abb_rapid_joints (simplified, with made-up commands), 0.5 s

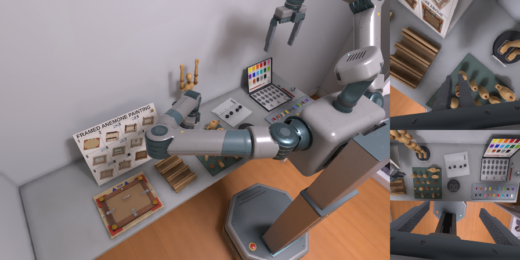R joints 138 18 -93 94 -43 99 -102, 442 -22 600, 0 0 -100, 0 -100 0, 128. L joints 93 69 -106 122 84 -79 108, 479 389 147, 0 0 -100, 82 -58 0, 16. Torso joints 692. Base. Camera -229 780 1132, 56 -33 -76, -46 -89 5
T_ROB_R: MoveAbsJ [138.2,18.2,-92.8,94.0,-43.3,98.6,-101.7], v10, fine, tool0;
T_ROB_R: g_MoveTo 128.0;
T_ROB_L: MoveAbsJ [93.2,69.2,-105.9,121.7,83.9,-78.7,107.8], v10, fine, tool0;
T_ROB_L: g_MoveTo 15.9;
Set_torso [691.8];
Set_base [0.0,0.0,0.0];

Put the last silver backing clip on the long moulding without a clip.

T_ROB_R: MoveAbsJ [138.2,18.2,-92.8,94.0,-43.2,98.6,-101.6], v10, fine, tool0;
T_ROB_L: MoveAbsJ [91.4,48.4,-103.1,113.2,85.8,-78.8,134.6], v300, fine, tool0;
Set_base [0.1,-0.1,0.0];
